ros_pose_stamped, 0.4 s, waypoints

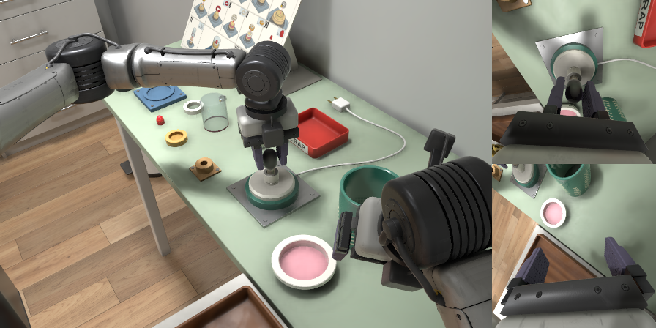R 470 -94 205, 23 42 -88, 70 -70 -16, 94. L 538 237 93, 0 0 -100, 93 -37 0, 32. Base. Camera 184 -305 635, 37 66 -65, 83 -55 -9
right_pose: {position: {x: 0.4700, y: -0.0935, z: 0.2050}, orientation: {x: -0.902, y: -0.352, z: -0.188, w: 0.162}}
right_gripper: {position: 0.0940}
left_pose: {position: {x: 0.5382, y: 0.2371, z: 0.0927}, orientation: {x: -0.828, y: -0.561, z: 0.001, w: 0.000}}
left_gripper: {position: 0.0316}
base: {forward: 0.0000, left: 0.0000, turn_left: 0.000}

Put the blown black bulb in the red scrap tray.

right_pose: {position: {x: 0.4701, y: -0.0934, z: 0.2049}, orientation: {x: -0.902, y: -0.352, z: -0.188, w: 0.162}}
left_pose: {position: {x: 0.5381, y: 0.2368, z: 0.0928}, orientation: {x: -0.990, y: -0.138, z: 0.000, w: -0.002}}
base: {forward: 0.0005, left: 0.0000, turn_left: 0.000}
